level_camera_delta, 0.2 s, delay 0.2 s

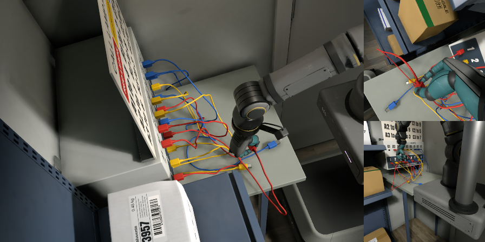R 36 859 441, 39 87 31, -75 49 -43, 4, tips 13 27 104, 13 51 105, 6 38 53. Base. Camera 1883, -14 84 53, 99 17 0

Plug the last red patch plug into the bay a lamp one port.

R463448489476438510496t502512496i502487496m500500500 B500500500
